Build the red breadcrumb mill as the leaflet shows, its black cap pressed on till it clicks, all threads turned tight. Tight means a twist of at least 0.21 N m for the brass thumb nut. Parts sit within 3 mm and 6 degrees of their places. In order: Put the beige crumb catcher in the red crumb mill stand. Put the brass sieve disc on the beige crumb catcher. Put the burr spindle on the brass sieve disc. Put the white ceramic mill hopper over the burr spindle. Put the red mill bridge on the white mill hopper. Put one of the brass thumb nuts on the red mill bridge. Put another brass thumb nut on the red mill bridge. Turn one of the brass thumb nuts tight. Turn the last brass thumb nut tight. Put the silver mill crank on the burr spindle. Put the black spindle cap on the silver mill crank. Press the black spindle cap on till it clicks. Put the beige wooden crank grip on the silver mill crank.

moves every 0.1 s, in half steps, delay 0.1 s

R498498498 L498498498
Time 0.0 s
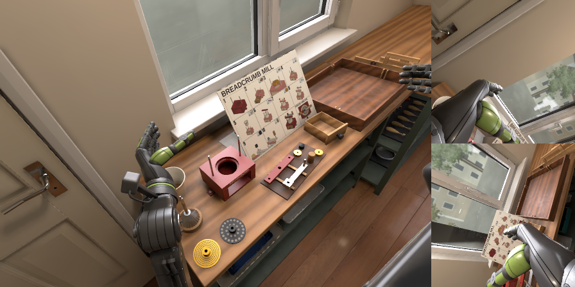C544 R610579375403495522519537591096t515488623i521606624m504606625r487607622l472604602e659647326 L462583351546486588588491453096t515512623i521394624m504394625r487393622l472396602e467657265

R496496497
R492494497499498504500
R487488494498492510500
R480480489495488515500e502496500
R474472484493484521500e506492501
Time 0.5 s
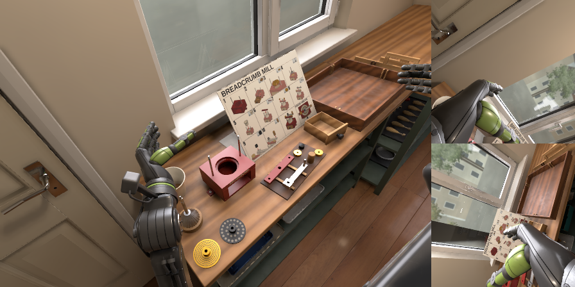C544 R609578374402492519515538591096t515488623i521606624m504606625r487607622l472604602e658647327 L462583351546486588588491453096t515512623i521394624m504394625r487393622l472396602e467657265

R469466479490478527500e506492503 L498500498
R465458476484474534500e505492507
R464452472477468539500e505492507
R467446468473464544500e503490507
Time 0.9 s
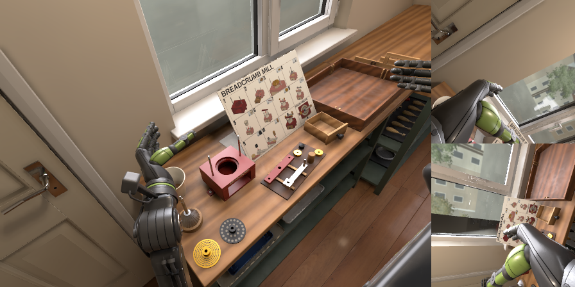C544 R602570370404474505492546588096t515488623i521606624m504606625r487607622l472604602e660645327 L462583351546486588588491453096t515512623i521394624m504394625r487393622l472396602e467657265

R471440467466460549500e505490507
R477434466457454552500e507490507
R485430469449448554500e505488509
R494428477438444557500e505486509
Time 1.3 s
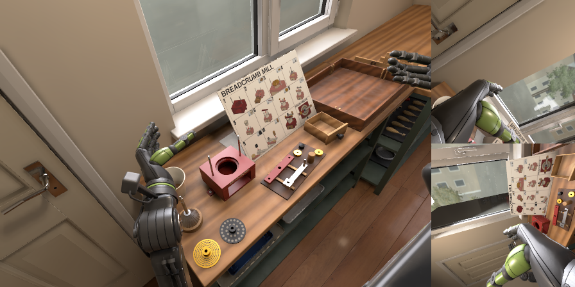C544 R597556362421440489449556565096t515488623i521606624m504606625r487607622l472604602e661642329 L462583351546486588588491453096t515512623i521394624m504394625r487393622l472396602e467657265

R504430488430440556500e505488509
R514430502422436556500e504486511
R519434519414432555500e506484511
R522444540406428554500e506482511
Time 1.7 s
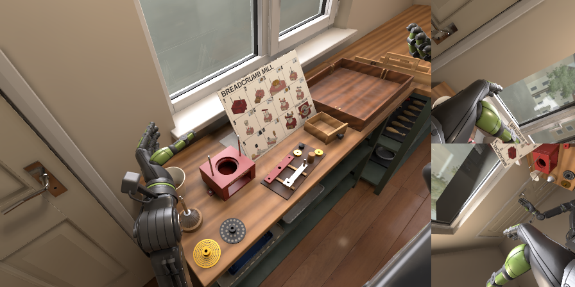C544 R599539360457410502410543503096t515488623i521606624m504606625r487607622l472604602e662639331 L462583351546486588588491453096t515512623i521394624m504394625r487393622l472396602e467657265

R521458560400424553500e504482511
R516472578396424552500
R510486589392424551500
R505502592394426552500
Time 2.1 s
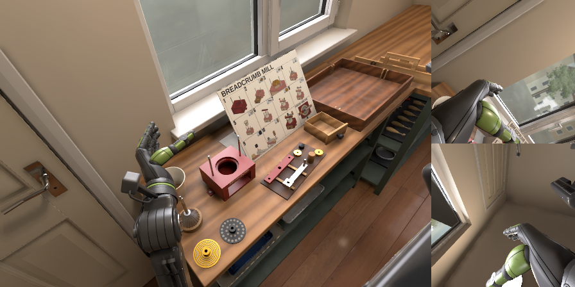C544 R605530375477418553422482440096t515488623i521606624m504606625r487607622l472604602e664635334 L462583351546486588588491453096t515512623i521394624m504394625r487393622l472396602e467657265

R498514589396428552500
R489522579399432550500
R481532570401436549500
R472540558404440545500
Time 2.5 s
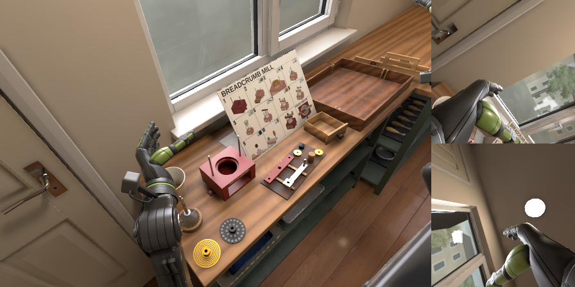C544 R604534396460466585477414454096t515488623i521606624m504606625r487607622l472604602e665630337 L462583351546486588588491453096t515512623i521394624m504394625r487393622l472396602e467657265

R464548545404446541500e500482514
R458556534404450539500
R452564521407456534500
R452568510411462526500
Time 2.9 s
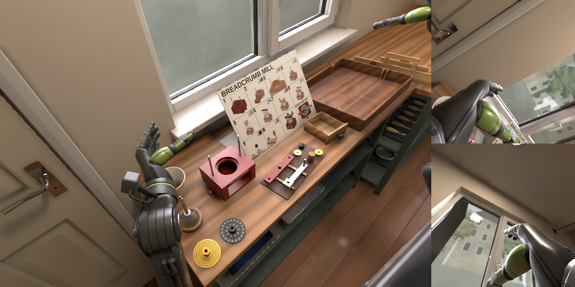C544 R595547407428507569514404525096t515488623i521606624m504606625r487607622l472604602e665626340 L462583351546486588588491453096t515512623i521394624m504394625r487393622l472396602e467657265

R456570499412470520500e502478511
R465568490419478509500
R472564483429484501500
R483560479438490492500
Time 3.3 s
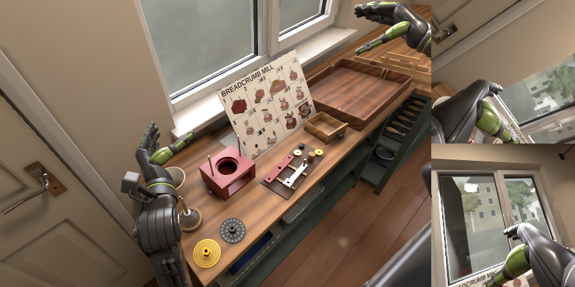C544 R585563407412530537514443581096t515488623i521606624m504606625r487607622l472604602e666621342 L462583351546486588588491453096t515512623i521394624m504394625r487393622l472396602e467657265

R492552476450494486500
R498544477458498483500
R500538478464498482500
R502532478472498483500
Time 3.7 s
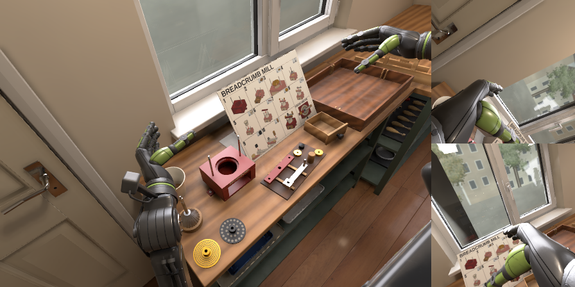C544 R583577402414548516507480598096t515488623i521606624m504606625r487607622l472604602e668615342 L462583351546486588588491453096t515512623i521394624m504394625r487393622l472396602e467657265

R503524480478500484500
R505516483484500487500e507476497
R504510487489500492500
R502506490493500495500
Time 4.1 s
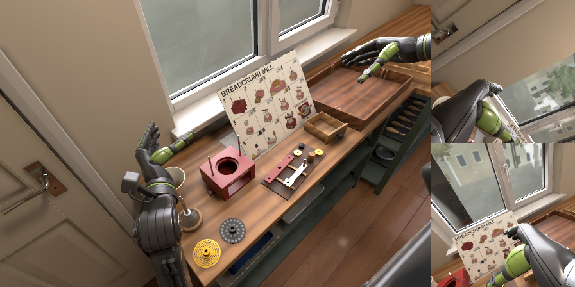C544 R584583398420559506505497600096t515488623i521606624m504606625r487607622l472604602e669609342 L462583351546486588588491453096t515512623i521394624m504394625r487393622l472396602e467657265

hold
hold
hold
hold
R499496496
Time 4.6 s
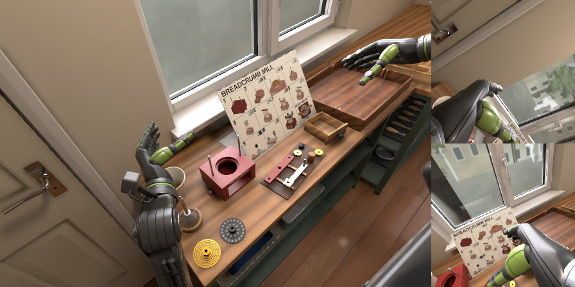C544 R584584397421561504505500600096t515488623i521606624m504606625r487607622l472604602e669608342 L462583351546486588588491453096t515512623i521394624m504394625r487393622l472396602e467657265

R497496493
R497496495
R498496498
hold
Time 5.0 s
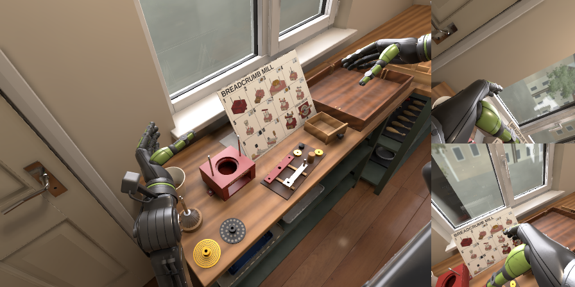C544 R584584397421561504505500600096t515488623i521606624m504606625r487607622l472604602e669608342 L462583351546486588588491453096t515512623i521394624m504394625r487393622l472396602e467657265

hold
R499494496 L498496498
R499484496e500484500 L498484498e500486500
R498466498e500468500 L498468498e500468500
R498452498e500456500 L499454496e500456502
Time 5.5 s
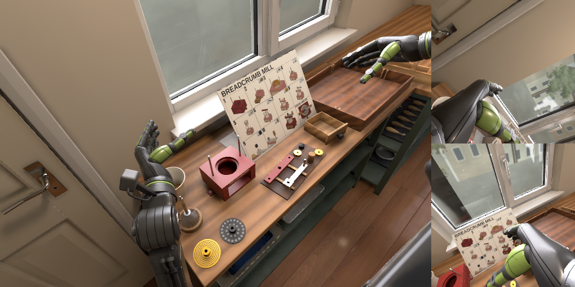C544 R584582396421561504505500600096t515488623i521606624m504606625r487607622l472604602e669607342 L462581351546486588588490453096t515512623i521394624m504394625r487393622l472396602e467656265

R498448498e500450500 L498448498e497452506
R500448498e500450500 L500446498e497452508
R500454498e500456500 L500454498e500456502
R501466496e498468498 L499468496e505466493
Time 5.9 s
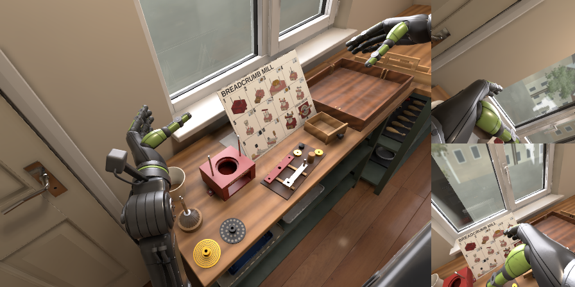C544 R584571397421561504505500600096t515488623i521606624m504606625r487607622l472604602e669596342 L462570352546486588588491453096t515512623i521394624m504394625r487393622l472396602e467646266

R499484496e498486498 L499486496e506482489
hold
hold
hold
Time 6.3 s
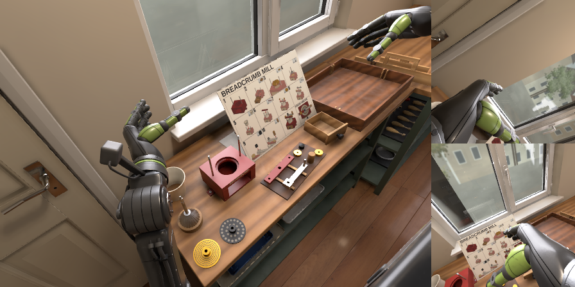C544 R584568397421561504505500600096t515488623i521606624m504606625r487607622l472604602e669592342 L462567352546486588588491453096t515512623i521394624m504394625r487393622l472396602e467641264

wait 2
Rr500499500
Ri501500500m501500500r500482501l500495503
Ri502500500r501452490l503467506
Ri502500500m502500500r502438461l507440489
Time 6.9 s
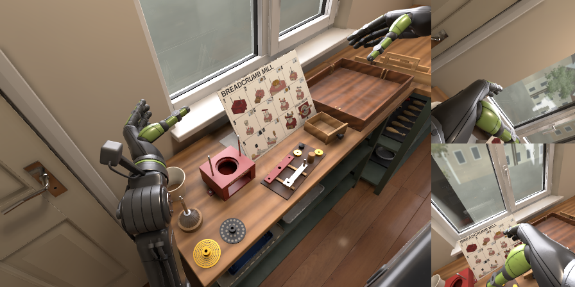C544 R584568397421561504505500600096t515488623i521606624m504606625r487602622l472603603e669592342 L462567351546486588588491453096t515512623i521394624m504394625r487393622l472396602e467641264

Rr502457449l507443460
Rr501483462l502471455
Rr501498481l500496471
Rl500502489
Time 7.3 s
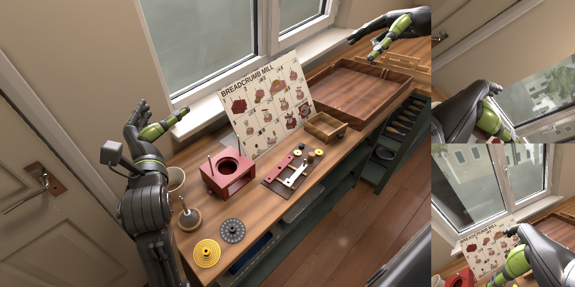C544 R584568397421561504505500600096t515488623i523606624m506606625r490540574l478537571e669592342 L462567351546486588588491453096t515512623i521394624m504394625r487393622l472396602e467641264

R500498498t500504501i501494501m500495500r500500495l501500496
R502510500501496496500t500512501i500485501m500488500
R505528505501492492500i500486501m500488500
R510554512504488487500t500513500i500489500m500488500
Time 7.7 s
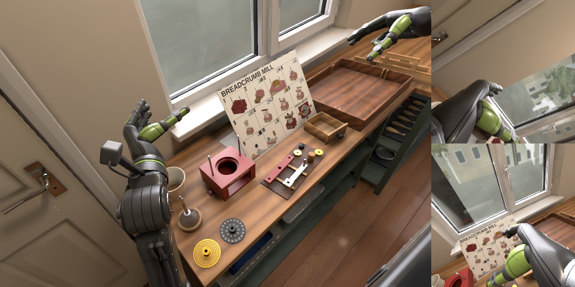C544 R584569397422562503504500600091t515493624i524598626m506601625r490540566l479539560e669592342 L462567351546486588588491453096t515512623i521394624m504394625r487393622l472396602e467641264

R515574519505486483500t500512500i500489500m500488500
R519586521505482479500t500513500i500489500m500488500
R520594524506480477500t500507500i500501500
R519594523506480477500t500509500i500498500m500497500l500500499
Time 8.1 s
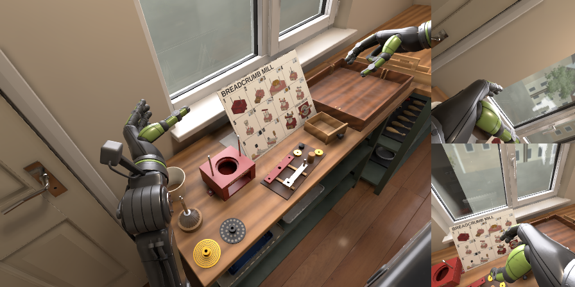C544 R588585401430572497493497600059t515509624i523582626m506585625r490540566l479539560e669601340 L462567352546486588588491453096t515512623i521394624m504394625r487393622l472396602e467641265

R519596523506480477500t500502500i500496500m500497500
R520596524506480475500t500503500i500496500m500496500
R520596524506482475500t500502500m500498500e503504492
R519596523508482477500t501515498i500494499m500493498r500501498l501501499e505498493
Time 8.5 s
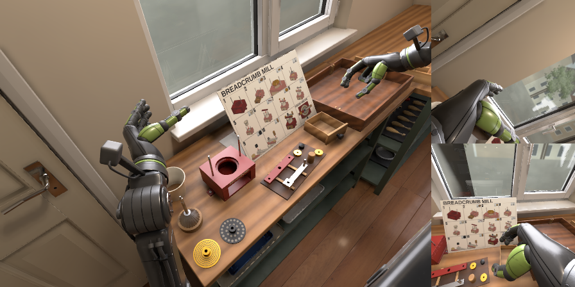C544 R593607407445583490477496597049t515515624i523579626m506580625r490540566l478539559e668606337 L462567351546486588588491453096t515512623i521394624m504394625r487393622l472396602e467641264

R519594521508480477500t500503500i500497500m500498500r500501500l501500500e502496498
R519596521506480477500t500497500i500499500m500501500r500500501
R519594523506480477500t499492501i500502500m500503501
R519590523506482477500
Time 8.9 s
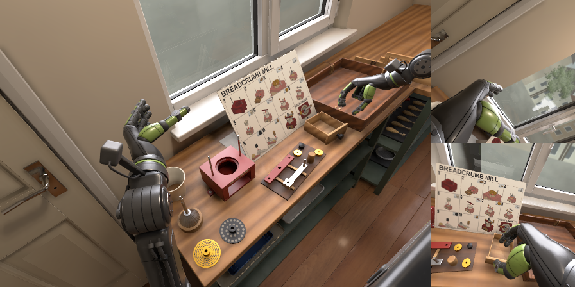C544 R598629413463592487462497592041t515520624i523576626m506576625r490540565l479539559e669605337 L462567351546486588588491453096t515512623i521394624m504394625r487393622l472396602e467641264

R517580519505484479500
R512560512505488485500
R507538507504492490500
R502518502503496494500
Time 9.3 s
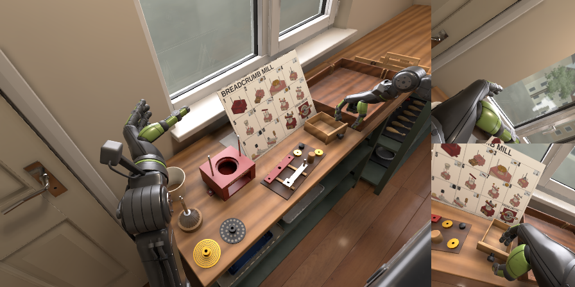C544 R602648418479597487451501587047t515516625i523577625m506578625r490540566l479539559e667604340 L462567352546486588588490453096t515512623i521394624m504394625r487393622l472396602e467641264

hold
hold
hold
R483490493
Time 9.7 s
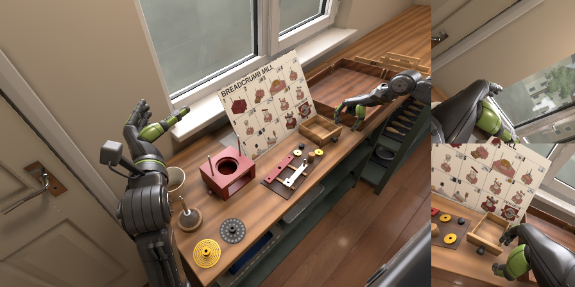C544 R603650418482598488449501586047t515516625i523577625m506578625r490540566l479539559e666605341 L462567351546486588588491453096t515512623i521394624m504394625r487393622l472396602e467641264

R467486489502502500500
R461484488504502501500
R463486488504502501500
R479490493
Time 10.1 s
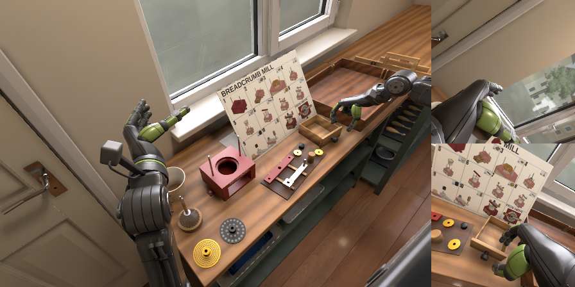C544 R597649417481598489450500587047t515516625i523577625m506578625r490540566l479539559e665606342 L462567352546486588588491453096t515512623i521394624m504394625r487393622l472396602e467641264

hold
hold
hold
R497506495
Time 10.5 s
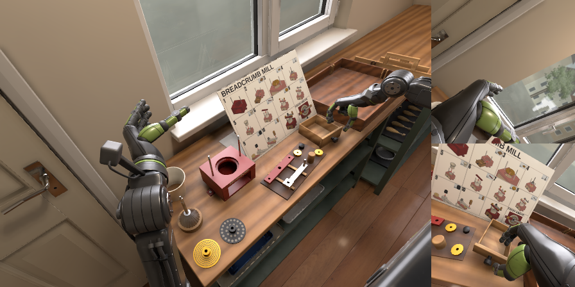C544 R594648417481598490451499587047t515516625i523577625m506578625r490540566l479539559e665606342 L462567352546486588588491453096t515512623i521394624m504394625r487393622l472396602e467641264

R495518493
R493530491
R493540491
R491544491500500498500
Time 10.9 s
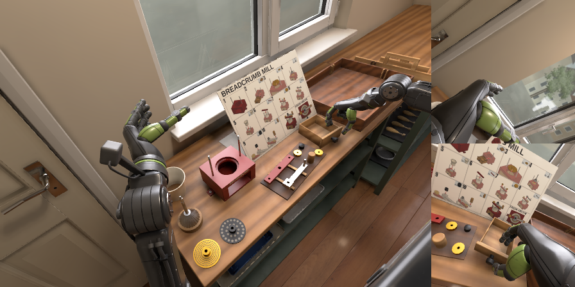C544 R594652416481598490451500587047t515516625i523577625m506578625r490540566l479539559e664608342 L462567351546486588588491453096t515512623i521394624m504394625r487393622l472396602e467641264

R491540491t500507500i500494500m500494500
R493528493t500513500i500488500m500488500
R497518493t500512500i500488500m500488500
R499508496t500503499i500500499m500499499
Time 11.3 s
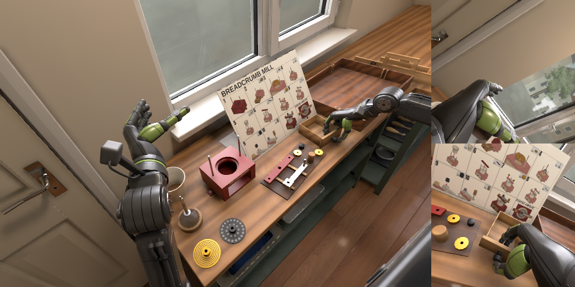C544 R592661415482598490451500587035t515522625i524572625m506572625r490540566l479539559e663613341 L462567352546486588588491453096t515512623i521394624m504394625r487393622l472396602e467641264

Rt501509497i499499499m500499498r500501498l500500498
Rt502518494i499495498m500495497r500500497l500500497
Rt502521494i499492498m500492497r500500497
Rt501519495i499491498r500500497l501501497
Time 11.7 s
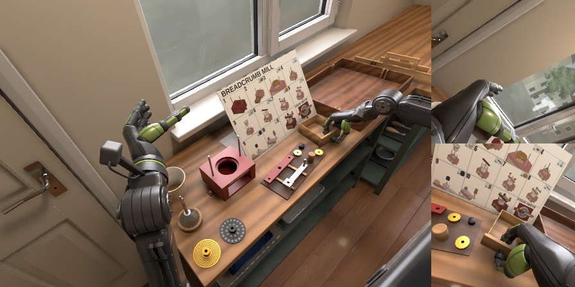C544 R592662414482598490451500587029t516526624i523570625m506570624r490541564l479539558e662614340 L462567351546486588588491453096t515512623i521394624m504394625r487393622l472396602e467641264

Rt501520494i499489497m500490497r500500497
Ri499489498l501501498
Rr500500497l500500498
Ri499490498l500500498
hold
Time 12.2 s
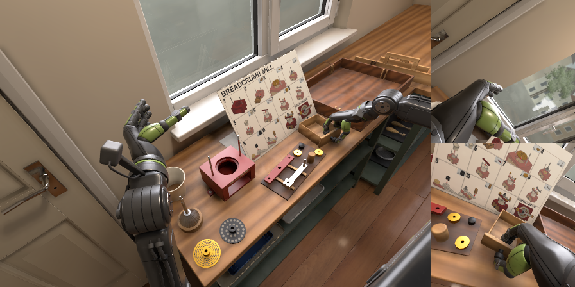C544 R592662414482598490451500587028t516526624i523569625m507569624r490541561l479540554e662614340 L462567352546486588588491453096t515512623i521394624m504394625r487393622l472396602e467641264

R498496498r500501497l500501498
R498482498
R495462495
R475446480502498500500
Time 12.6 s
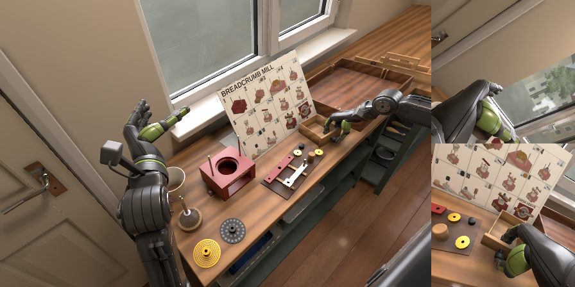C544 R592661414482598490451500587028t516526624i523569625m507569624r490541557l478541552e663613341 L462567352546486588588491453096t515512623i521394624m504394625r487393622l472396602e467641264

R452442458502496500500t500520494r500501499l500501499
R434444443502496500500
R423452435502494500500
R419456434
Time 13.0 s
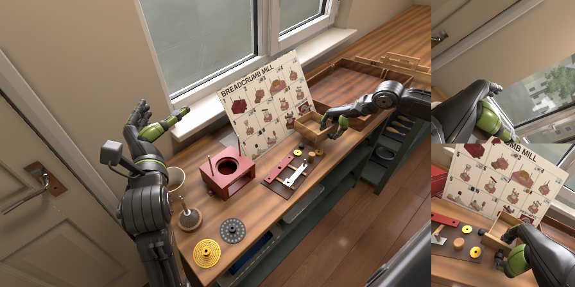C544 R583650407482598490449499586028t515526624i523569625m507569625r490542556l478542551e663610342 L462567351546486588588491453096t515512623i521394624m504394625r487393622l472396602e467641264

R419456434500496500500
R420454432500494502500
R420454432500494502500
R420456432500494500500
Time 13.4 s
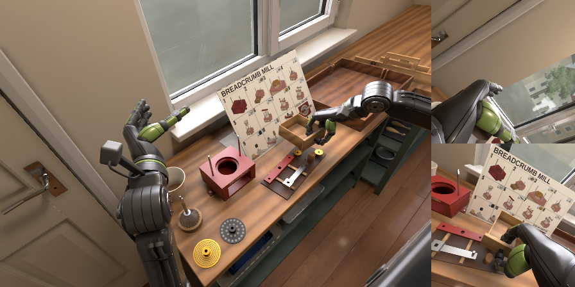C544 R565641392483598490446499584028t515526624i523569625m507569625r490542556l478542551e655616348 L462567352546486588588490453096t515512623i521394624m504394625r487393622l472396602e467641264

R420456430502494500500
R420456430502494500500
R422462429500494500500
R425476423500494500500
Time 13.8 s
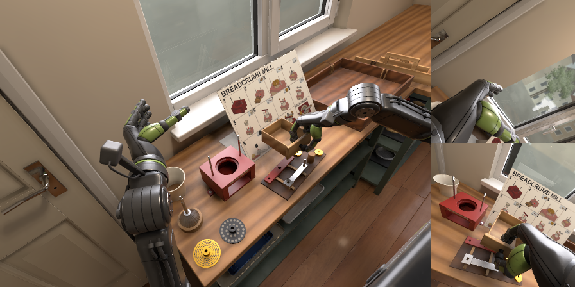C544 R548632378483598490442498582028t515526624i523569625m507569625r490542556l478542551e637622356 L462567352546486588588490453096t515512623i521394624m504394625r487393622l472396602e467641265

R431492416502494500500
R441514411502494502500
R450536409500494502500
R461552413500494500500
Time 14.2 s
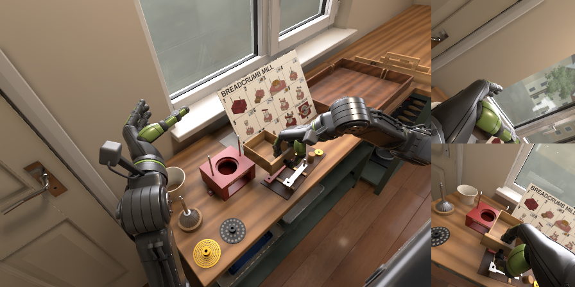C544 R533631360483598490439498579028t515526624i523569625m507569625r490542556l478542551e617628360 L461567351546486588588490453096t515512623i521394624m504394625r487393622l472396602e467641264

R469560416
R475564427500498502500
R477562440500496502500
R485552467t502519495i499489497r500501499
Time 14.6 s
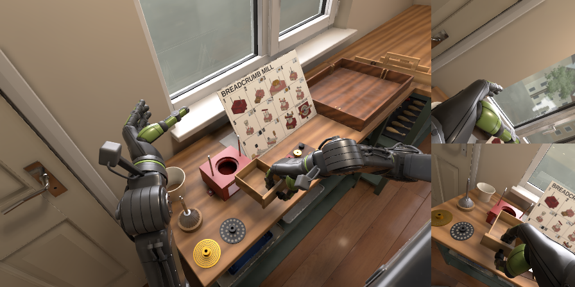C544 R525644343484598489437498577028t515526624i523569625m507569625r490542556l478542551e610638352 L461567351546486588588490453096t515512623i521394624m504394625r487393622l472396602e467641264

R493536495e511506492
R499520504
R502504502
hold
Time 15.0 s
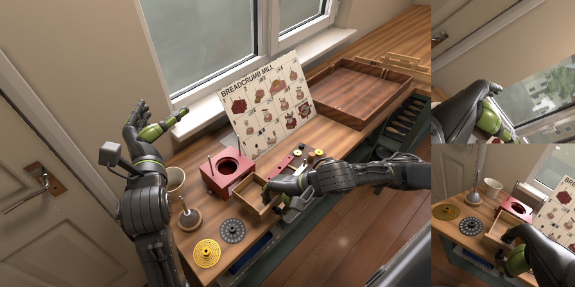C544 R522653339484598489436498577028t515526624i523569625m507569625r490543555l478542550e611641349 L461567351546486588588490453096t515512623i521394624m504394625r487393622l472396602e467641265

hold
hold
R502498498502500500500
R502502500
R499512504500502500500
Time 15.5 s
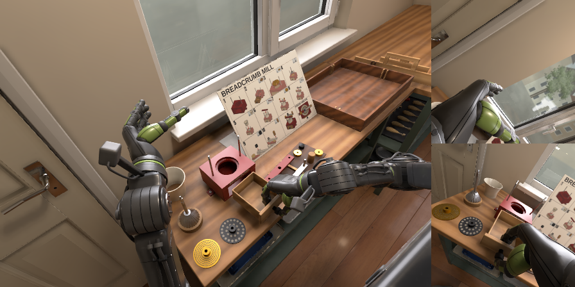C544 R522653339484598489436497577028t515526624i523569625m507569625r490543555l478542550e611641349 L461567351546486588588490453096t515512623i521394624m504394625r487393622l472396602e467641265

R497520508500504500500
R497524508502504500500
R499522508502504500500
R497518506
